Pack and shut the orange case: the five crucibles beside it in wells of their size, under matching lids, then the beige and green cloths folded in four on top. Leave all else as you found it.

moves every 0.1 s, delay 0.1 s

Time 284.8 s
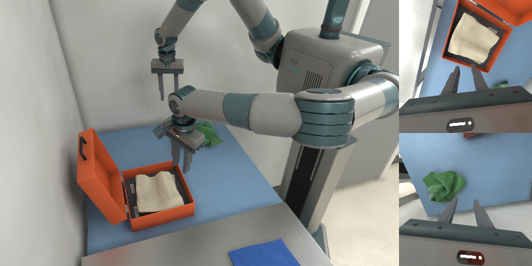C535 R465635504500600500400500503048e516508470 L483649410494599513422487561035e553562349

L523499546497477495500
L522502548497477497500
L521505550498477497500
L520506551498477498504
L520507552498477498500
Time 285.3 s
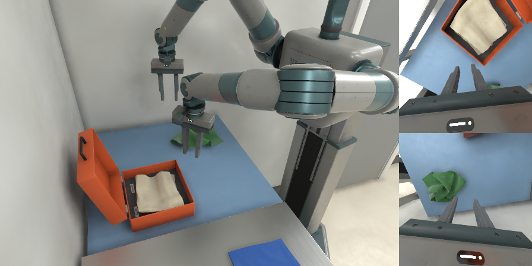C535 R465635504500600500400500503048e516509470 L492649428496600507407494535035e547554360

L520507552498477498500e479490541
L521507552498477498500e480490543
L521507552499477498503e481491545
L521508552499477498500
L521507552499477498500
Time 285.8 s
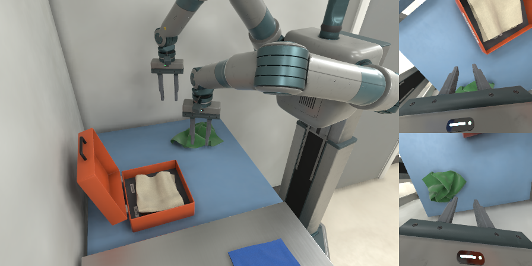C535 R465636504500600500400500503048e516508470 L499652448497600503400497505042e539550376

L521507552498477498500
L521508552498477498500
L521510551498478498500
L521512550499478499503
L521516548500480499500
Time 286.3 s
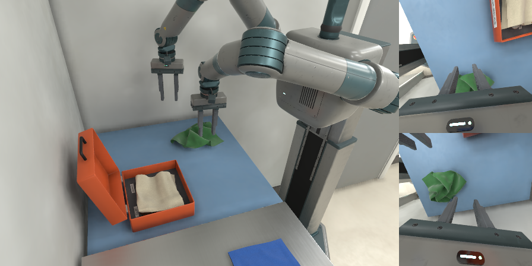C535 R465636504500600500400500503048e516509470 L507656468500600500403500475042e533548396

L521519546500481500500e489514541
L522522544500482500500e487529533
L522522544500482500500e486541527
L521522542501483500500e486551522
L519520539501484501500e488557515
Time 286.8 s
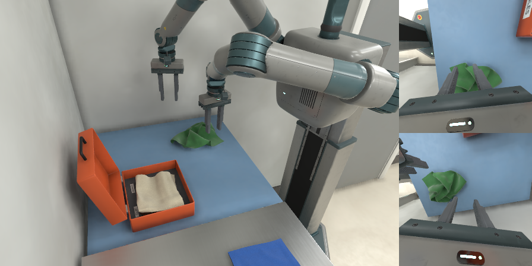C535 R465635504500600500400500503048e516508469 L514663486500600499413500451045e529554412

L515517532501487501500e490562509
L512512524500490501500e493559502
L507507514e496543500
Le498527501
L502501503
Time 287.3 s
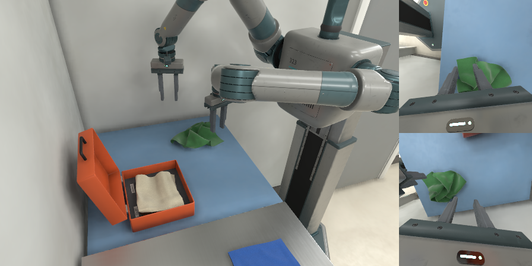C535 R465635504500600500400500503048e516509469 L519669496500600500421500439045e525575416

L502500501
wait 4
L501499499
hold
hold
L502503499
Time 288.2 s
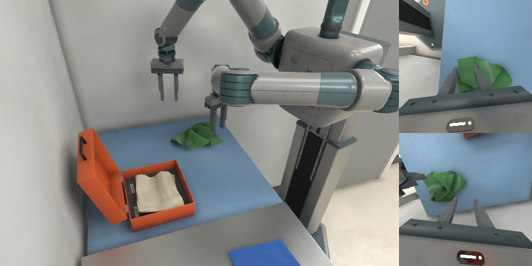C535 R465636504500600500400500503048e516508470 L519669496500600499421500438045e525578416

L502508498
L503516498
L503523497
L503528497
L503531497
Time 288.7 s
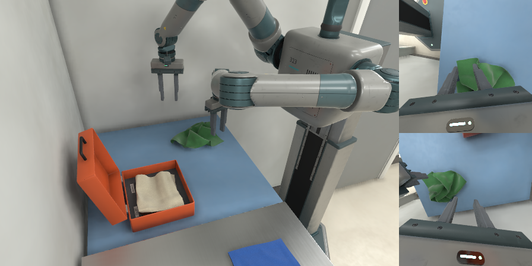C535 R465636504500600500400500503048e516508470 L520675496500600499421500438045e525581416

L503529498e501526497
L503525498
L502519499
L502514499
L502510499e501514498
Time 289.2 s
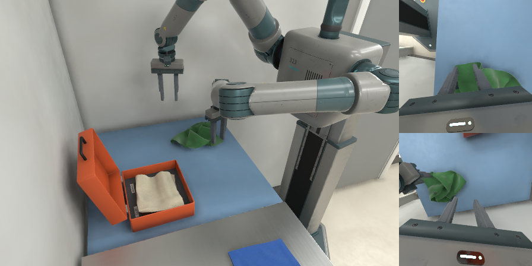C535 R465636504500600500400500503048e516508469 L520685495500600499421500438045e525589416

L502507500e502517495
hold
L501501500501499500497
hold
hold
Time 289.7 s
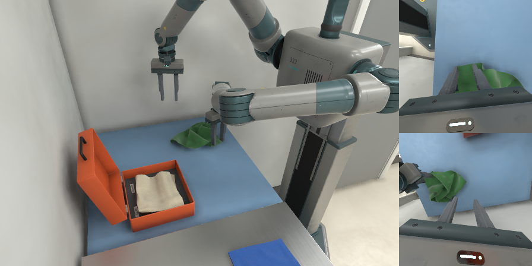C535 R465635504500600500400500503048e516508469 L521687495500600500421500438042e525593415

L501501500500500500500
hold
hold
L501501499500500500503
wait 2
L501501499500500500495
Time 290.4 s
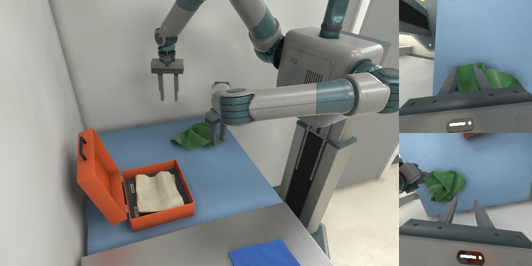C535 R465636504500600500400500503048e516508470 L520687495500600500422500438045e525594415

Le500504499
Le501509497
hold
hold
hold
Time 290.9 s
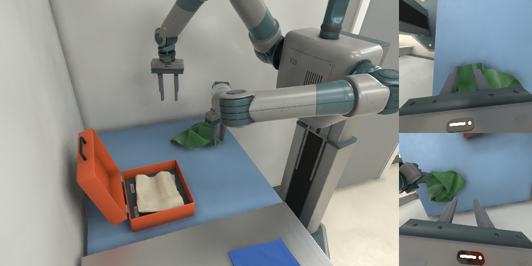C535 R465636504500600500400500503048e516509469 L520687495500600500422500438040e526595414

hold
L501501500500500500497
hold
L501501500500500500497
hold
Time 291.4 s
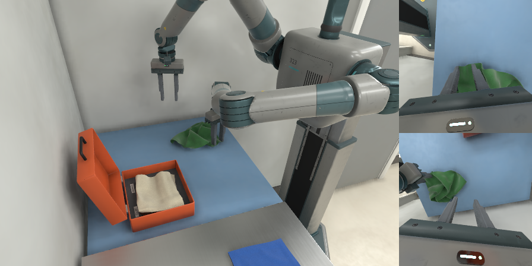C535 R465635504500600500400500503048e516509469 L520687495500600500422500438037e526596414

L502501500500500500496
hold
L502501500500500500496
hold
L501501500500500500497
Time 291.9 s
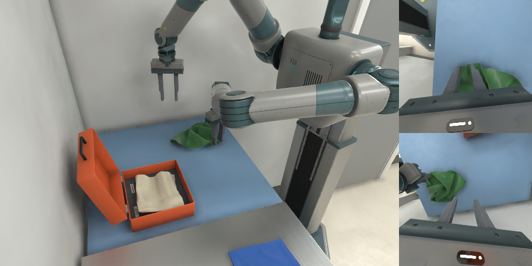C535 R465636504500600500400500503048e516509469 L520687495500600500422500438029e526596414

hold
L501501499500500500496
hold
L502501499500500500496
hold
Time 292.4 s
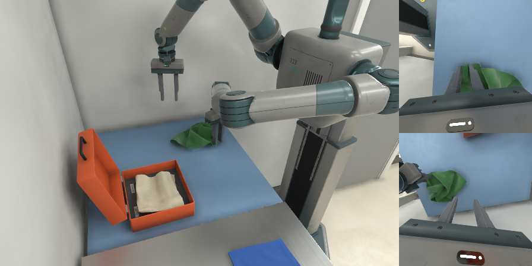C535 R465636504500600500400500503048e516509469 L520687495500600500422500438019e526596414

L502501500500500500497
hold
L501501500500500500496
hold
L501501500500500500494
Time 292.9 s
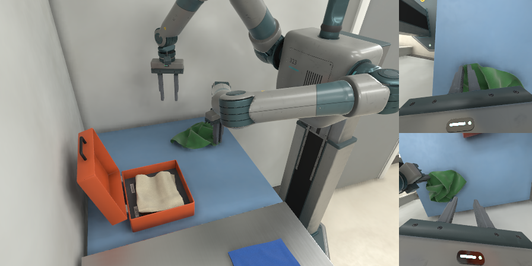C535 R465635504500600500400500503048e516509469 L520687495500600500421500438012e526596414

L502501500500500500494
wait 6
L502499499
L502497499
L502494498
L502490497
L504488494500501500500
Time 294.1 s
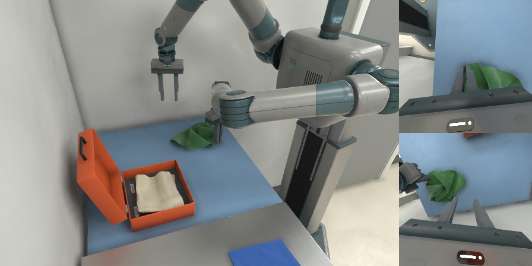C535 R465636504500600500400500503048e516509469 L520686495500600500421500438005e526595414

L505485491500502500495
L507483486500504500500
L509483482500505500500
L511484478500507500500
L512487473500508500500
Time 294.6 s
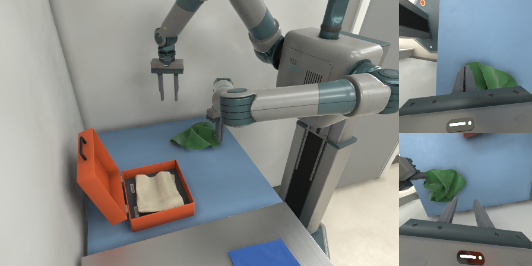C535 R465635504500600500400500503048e516509469 L522681491500600500420500441003e526591410

L514490468500509500500
L516492463500509500500
L517494460500510500500
L517495459500510500500
L518496458499510500500
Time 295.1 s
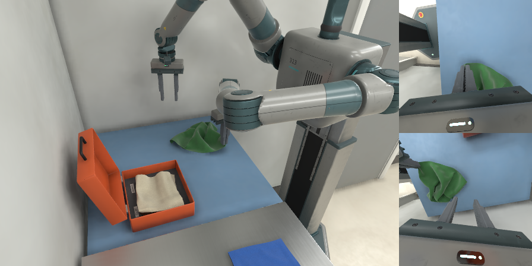C535 R465636504500600500400500503048e516509470 L527677479500600500413500450003e527587398

L518498459499509499500
L517499458499508499500
L517501458500507499500
L516502458500506500500
L517502458500506500500
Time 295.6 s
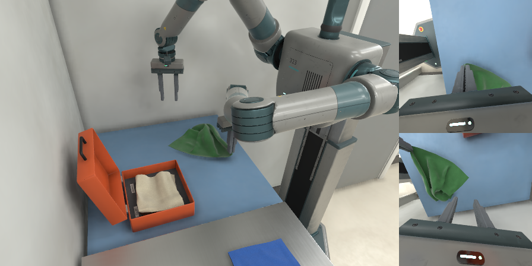C535 R465636504500600500400500503048e516509470 L533677463500600500408500461003e531585383

L516502460500505500500
L515502463500505500500e518494464
L512502470e515494472
L510502477499503500500e511496480
L506501486
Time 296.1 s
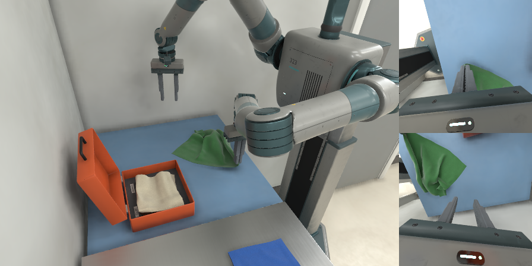C535 R465635504500600500400500503048e516508470 L538678448500600500406500467003e538584368

L504500493
hold
hold
hold
hold
L500499500 B499500500
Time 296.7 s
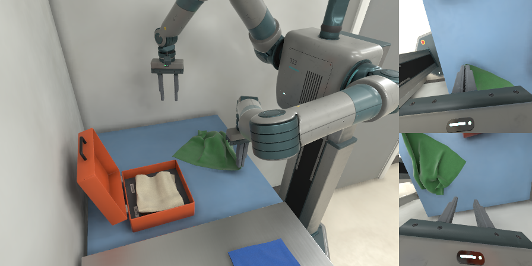C535 R465635504500600500400500503048e516509470 L539678445500600500405500469003e539583365

L498499500 B498501500
L496499500 B496502500
L494499500 B494503500
L492499500 B492504501
L489499500 B491504501
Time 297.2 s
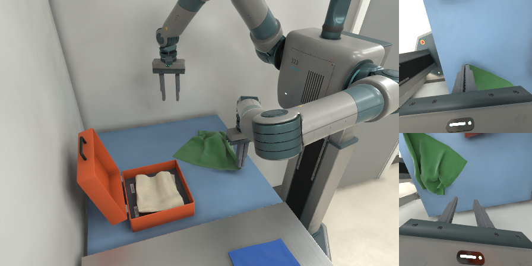C535 R467636504500600500400500503048e518509470 L540678445500600500405500468003e541583366

L487499499 B490504501
L485499499 B488505500
L483499499 B487506500
L482499499 B486506501
L481499499 B486507501
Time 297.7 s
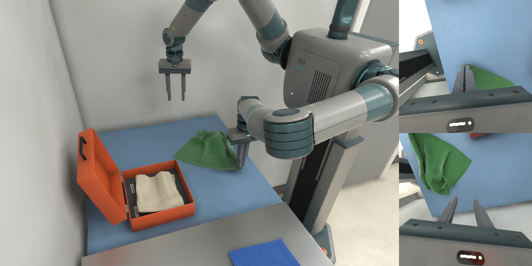C535 R474636504500600500400500502048e524509470 L540678445500600500405500468003e547583366

L479500498 B485507501
L479500498500501500500 B485507501
L479499498 B485507501
L479499499 B485507501
L479499499 B485507501
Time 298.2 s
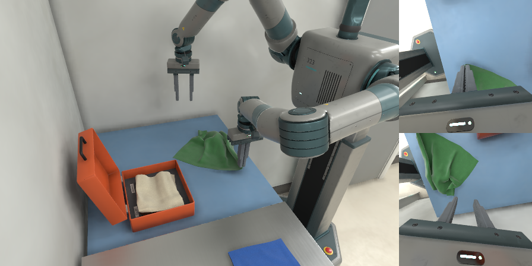C535 R482635505500600500400500502048e532509470 L541678445500600500405500469003e556583367

L479499499500501501500 B485506501
L480499499 B486506500
L481499499 B487506500
L483499499 B488506501
L484500499e498499503 B489505501
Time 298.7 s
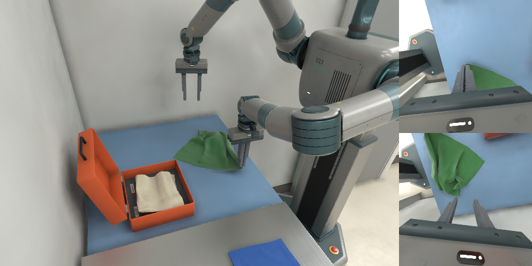C535 R490635505500600500400500502048e541509471 L541678445500600500405500469003e563583369

L487499499e498499504 B491504501
L488499499e498498503 B492503500
L490499500 B494503500
L493499500 B495502500
L496499500
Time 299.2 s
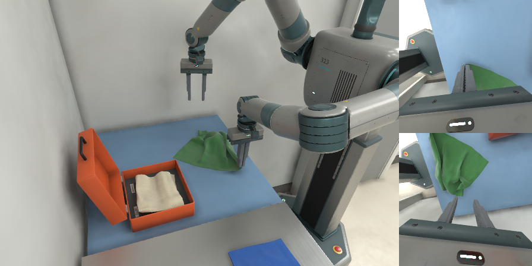C535 R495635505500600500400500502048e546509471 L540678445500600499405500469003e568582371

hold
hold
hold
hold
hold
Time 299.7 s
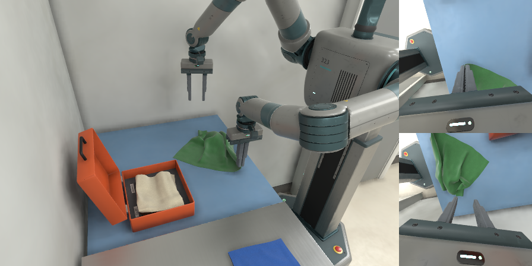C535 R495636505500600500400500502048e546509472 L540678445500600500405500469003e568582371

hold
hold
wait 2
R506503500500498500500
R512508500500497500497
R522516500500494500500
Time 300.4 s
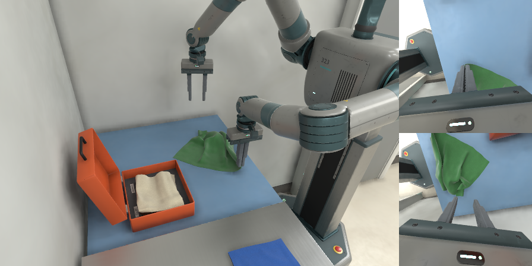C535 R496636505500600500400500501048e546509472 L540678446500600500405500469003e568582371

R531524501500491500500
R539530501500489501500e493504503
R543534501500487500500e492514491
R543536502500487500500e491524478
R540536502500488500500e489532472
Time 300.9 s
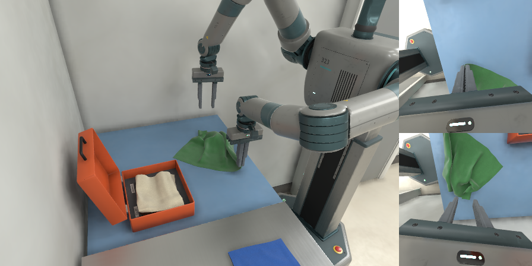C535 R508646505500600500401500488045e545508473 L540678446500600500405500469003e568582371

R536536502500489500500e487536471
R532535503500490500500e486539472
R529534503500491500500e486540473
R527532503500492500500e487540476
R522526502500493500500
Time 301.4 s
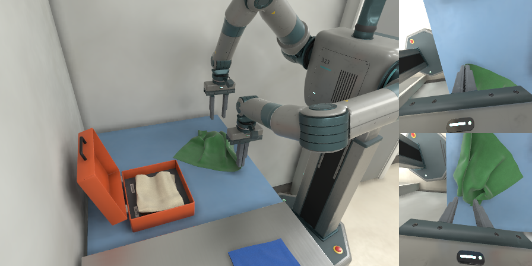C535 R520660506500600500403500474045e540521463 L540678445500600500405500469003e568582371

R516519502500495501500
R510511502
R506505501
R503501500500499500500
hold
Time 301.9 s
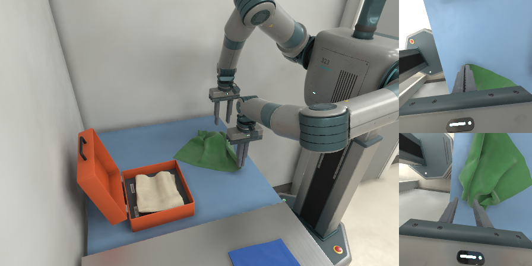C535 R525667506500600500405500469045e538531457 L540678446500600500405500469003e568582371

hold
hold
R496498499500502500500
R488496497500505500500
R475493494500510500500e499490508
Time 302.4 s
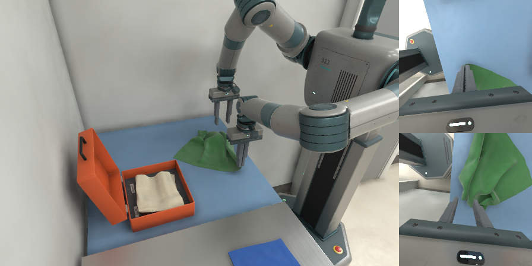C535 R525667506500600500405500470045e538531457 L540678445500600500405500469003e568582371

R463490490500515500500
R454487488500518500500
R448486486500521500500
R447486483500522501500
R448489480500523501500
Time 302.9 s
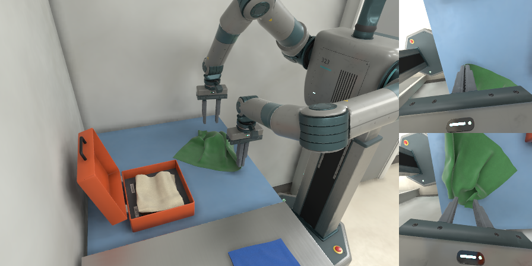C535 R509663502500600500401500490045e537527461 L540678446500600500405499469003e568582371

R452493475500523501500
R456497470500523500500
R459500466500523500500
R462502465500523500500e501528481
R467506464500521501500e500527483
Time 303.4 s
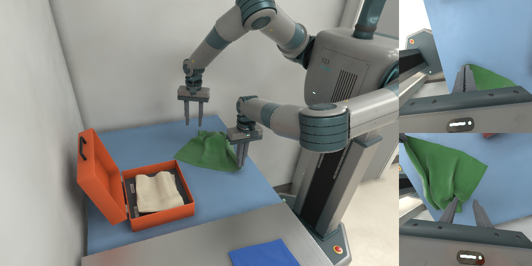C535 R490661492501600500402501520045e538533455 L540678445500600500405499469003e568582371

R474509465500518501500e500524486
R481513466500514501500e498520490
R488517467500511501500e497516494
R492519468500509501500e497516494
R495520468499508501500
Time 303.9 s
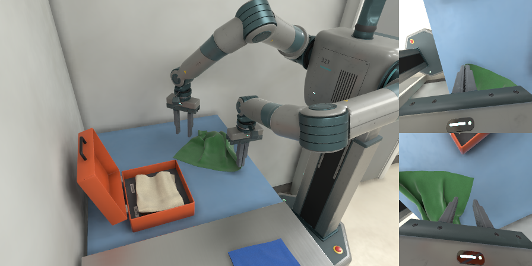C535 R481666479500600501409500541045e539542450 L540678445500600500405499469003e568582371

R496519469499507500500e498518493
R497518471499506500500e498519493
R498515476500505500500e497514496
R498511483e497509499
R499506490500502501500
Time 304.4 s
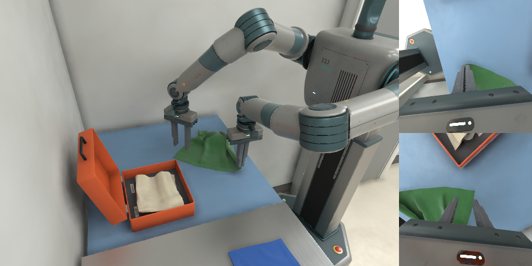C535 R479673468500600500413500549045e539547447 L540678445500600500405500469003e568582371

hold
hold
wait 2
R500502500 L500499500
R500505500 L499499500500501500500
R500511499500499500500 L498499501500503500500
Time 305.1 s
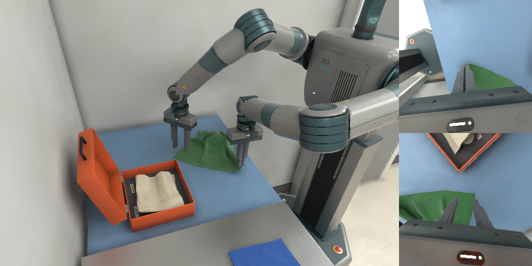C535 R479674466500600500413500550045e538548447 L540678445500600500405500469003e568582371

R499516499500498500500 L497499502500504500500
R499520499500497500500 L496499502500505500500
R499522499 L495499502500505500500
R500520499 L494499502500506500500
R500517499 L494500502500506500500
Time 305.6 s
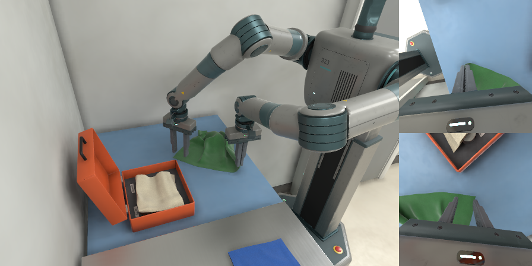C535 R478681465500600500412500548045e536553447 L538678446500600500404500473003e568582372

R500513500 L494499502500506500500
R501510500500499500500 L495499501500505501500
R501507500 L496499501500504501500
R501505500 L498499501500503501500
R501503500500500500497 L499499501500502500500
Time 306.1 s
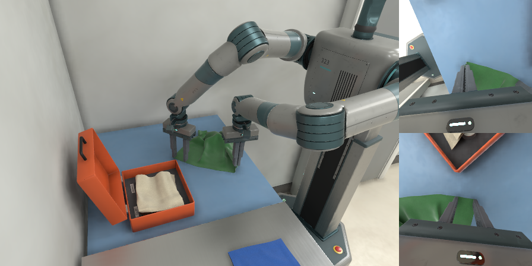C535 R478686465500600500412500547045e534557447 L536678446500600500402500480003e567582373

R501501500500500500508
hold
hold
hold
hold
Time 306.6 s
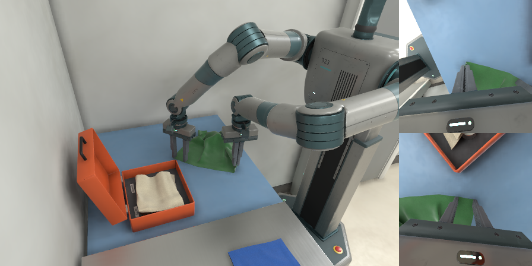C535 R478687465500600500412500547043e534557447 L535678447500600500402500482003e567582374

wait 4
L500500501
hold
hold
hold
L501499500
hold
R502501501500500501497
hold
hold
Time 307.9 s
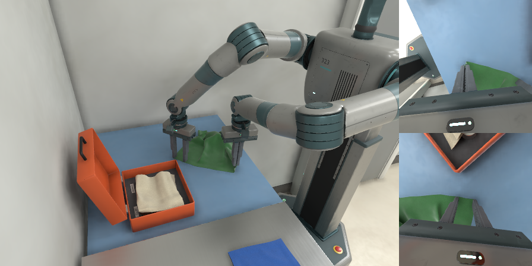C535 R478687465500600500412500547041e534557447 L535678447500600500402500482003e567583374

R502501500500500500500
hold
R502501501500500500496
hold
R501501501500500500497
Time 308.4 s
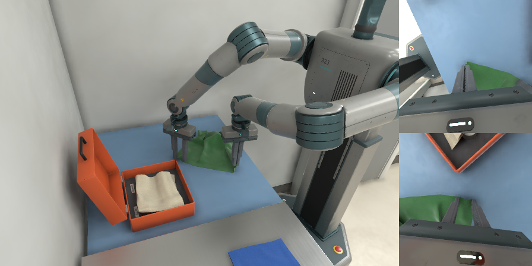C535 R478687465500600500411500547036e534557447 L535678447500600500402500482003e567583374

hold
R501501501500500500496
hold
R501501500500500500496
hold
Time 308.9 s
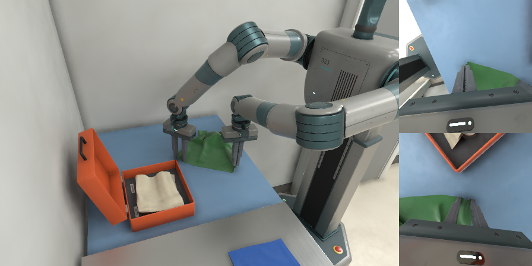C535 R478687465500600500411500546026e534557447 L535678447500600500402500482003e567583374

R501501500500500500497
hold
R502501500500500500496
hold
R502501501500500500496
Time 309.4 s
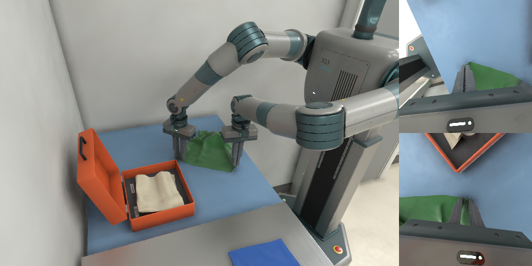C535 R478687465500600500411500546019e534557448 L535678447500600500402500482003e567583374

hold
R502501501500500500497
hold
R501501500500500500494
R501501500500500500494
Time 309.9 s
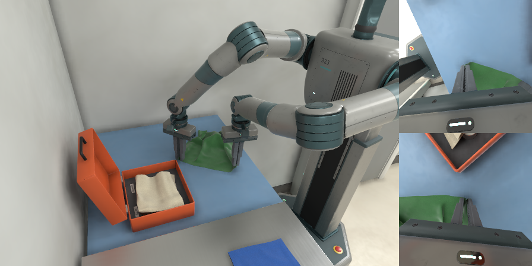C535 R478687465500600500411500546003e534557448 L535678447500600500402500482003e567583374

R501501500500500500495
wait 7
R501499501 L501499500500501500500
R501497501 L500498500500502500500
R501493502 L500496500500503500500
R501489502 L499494500500504500500
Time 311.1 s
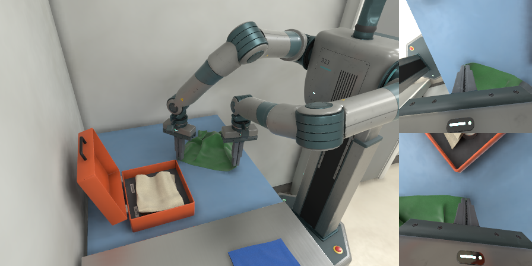C535 R478687465500600500411500546003e534557448 L535678447500600500402500483003e567583374

R501483503500501500500 L499492500500506500500
R500479504 L498489499500508500500
R499475506 L497486498500511500500
R498472508500501500500e502484504 L495482497500513500500
R497468509500502500500e502482505 L493479496500515500500
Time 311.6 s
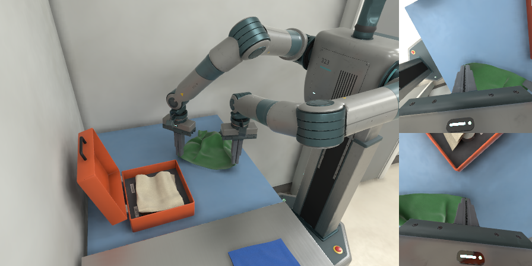C535 R477681466500600500412500547003e535553448 L534675447500600500400500491003e567581374

R496466509e503481505 L492476495500516500500
R496465510500503500500e503483505 L491474495500517500500
R496465510500503500500e504484504 L490473494500517500500
R496464509500505500500e505484504 L489471492500518500500
R495464510501506500500e505485504 L486469491500518500500
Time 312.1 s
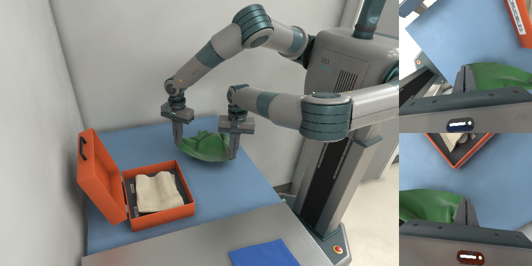C535 R476669470500600500413500549003e537545450 L531666445500600500401500512002e568575373

R495464509501507500500e505486504 L485468490500518500500
R495464510500507500500e504487504 L484467490500519500500
R495463510500507500500e504487504 L484466489500519500500
R495463510500508500500e503487505 L484466490500519500500
R495464510500508500500 L483466489500519500500
